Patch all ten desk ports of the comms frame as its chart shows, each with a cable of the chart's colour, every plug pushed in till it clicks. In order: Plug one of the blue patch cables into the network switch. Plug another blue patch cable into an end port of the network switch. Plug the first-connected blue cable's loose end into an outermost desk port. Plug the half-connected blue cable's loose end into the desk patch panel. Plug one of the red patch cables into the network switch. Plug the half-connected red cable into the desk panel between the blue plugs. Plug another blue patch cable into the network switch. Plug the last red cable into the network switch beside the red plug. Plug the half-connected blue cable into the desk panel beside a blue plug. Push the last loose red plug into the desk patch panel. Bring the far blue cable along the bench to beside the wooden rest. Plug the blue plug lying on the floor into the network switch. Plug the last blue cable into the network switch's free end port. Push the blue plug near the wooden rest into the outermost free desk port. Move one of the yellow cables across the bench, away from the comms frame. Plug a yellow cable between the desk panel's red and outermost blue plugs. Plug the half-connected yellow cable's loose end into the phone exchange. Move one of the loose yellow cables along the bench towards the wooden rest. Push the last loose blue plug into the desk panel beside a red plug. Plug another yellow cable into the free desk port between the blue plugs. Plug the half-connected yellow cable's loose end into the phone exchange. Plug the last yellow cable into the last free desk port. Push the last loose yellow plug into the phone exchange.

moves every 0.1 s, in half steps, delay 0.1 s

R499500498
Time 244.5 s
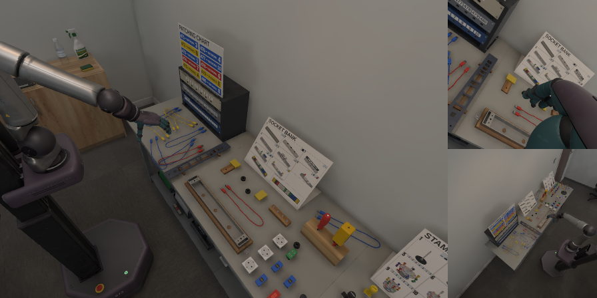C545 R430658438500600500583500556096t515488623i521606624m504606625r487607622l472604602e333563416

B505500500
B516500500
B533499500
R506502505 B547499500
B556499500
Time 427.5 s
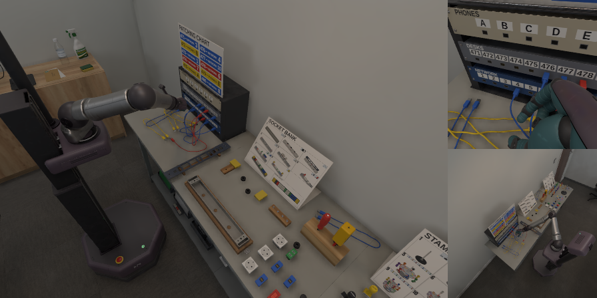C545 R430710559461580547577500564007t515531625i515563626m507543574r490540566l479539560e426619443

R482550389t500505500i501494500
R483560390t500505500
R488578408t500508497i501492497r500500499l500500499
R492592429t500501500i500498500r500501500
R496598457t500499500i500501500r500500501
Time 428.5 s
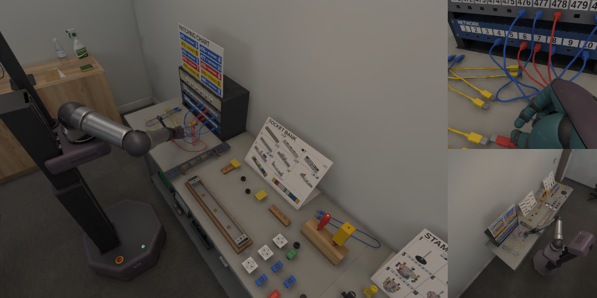C545 R428741531461579547577500564000t515538624i516556626m506543574r490540566l479539560e422651415

R501526496
hold
hold
R498498501
hold
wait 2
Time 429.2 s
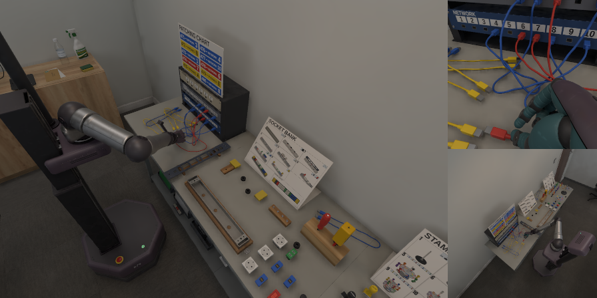C545 R428746530461579547577500564000t515538624i516556626m506543574r490540566l479539560e421656415

R497502503t500488501i499512500
R493506506
R492510509t500491500
R490512509500498500500
R487520514
R483530520
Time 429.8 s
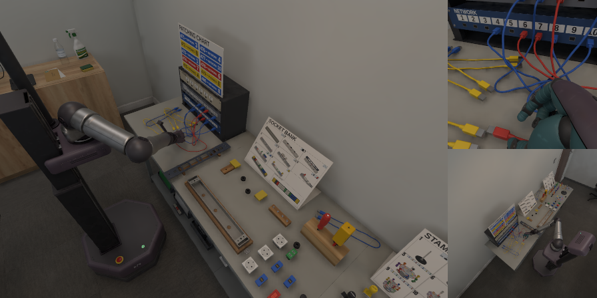C545 R427748531461579547577500564014t515527625i516567626m507543574r490540566l479539560e422658415

R480536523
R479534521
R484528515
R489520512e495532504
R493510506
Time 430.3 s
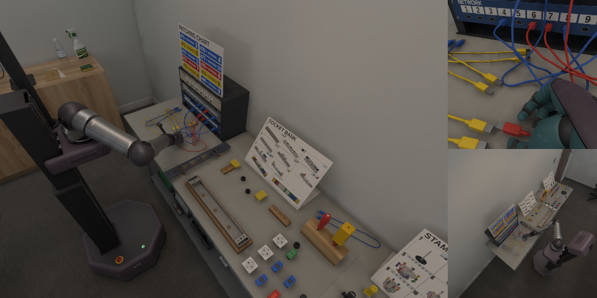C545 R424755536461579547576500565014t515527624i516567626m507543574r490540566l479539560e421667418

hold
hold
hold
Rt499505500i500494500
hold
Rt499506500i500494500
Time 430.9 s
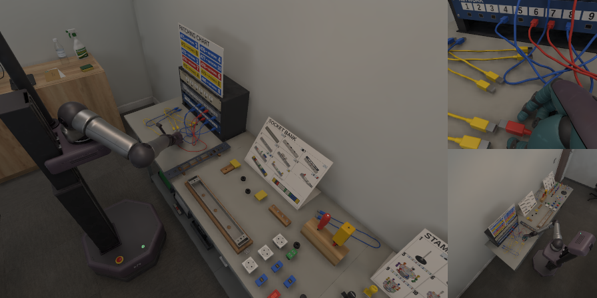C545 R423756536461579547576500565013t516527624i516566626m507543574r490540566l479539560e421669418

Rt499505500i500493500
Rt499505500i500493500
Rt499505500i501493500
R498502499t500504499i501494498r500500499l500500499
Rt500510496i502489495m500500498r500500497l500500498
